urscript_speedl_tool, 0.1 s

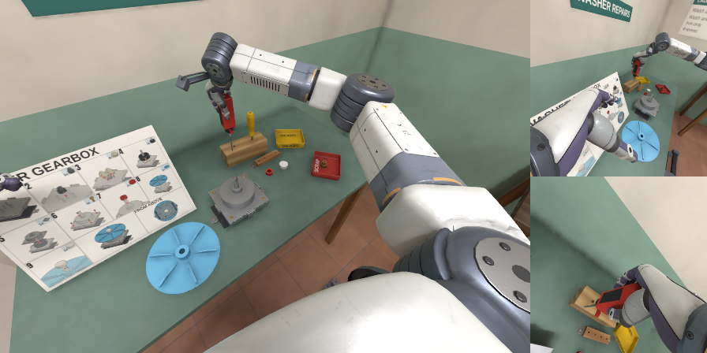R -139 350 600, 15 98 10, -54 0 84, 36, tips 16 21 124, 21 72 126, 4 72 125, -12 72 121, -28 68 109. L -448 270 169, 74 68 3, -2 7 -100, 96, tips 15 12 123, 21 -104 125, 4 -106 125, -13 -107 122, -28 -104 102. Base. Head -28 48. Camera 598, 0 74 67, 100 0 0

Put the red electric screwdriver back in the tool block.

speedl(in_tool([-0.055, 0.065, 0.015, 0.05, 0.02, 0.03]), a=5) # right
rq_move(198) # right
set_thumb([0.000, 0.000, 0.000]) # right
set_index([0.000, 0.000, 0.000]) # right
set_middle([0.000, 0.000, 0.000]) # right
set_ring([0.000, 0.000, 0.000]) # right
set_little([0.000, 0.000, 0.000]) # right
speedl(in_tool([0.000, 0.000, 0.000, 0.00, 0.00, 0.00]), a=5) # left
rq_move(0) # left
set_thumb([0.000, 0.000, 0.000]) # left
set_index([0.000, 0.000, 0.000]) # left
set_middle([0.000, 0.000, 0.000]) # left
set_ring([0.000, 0.000, 0.000]) # left
set_little([0.000, 0.000, 0.000]) # left
set_base([0.000, 0.000, 0.00])
set_head([0.00, 0.00])
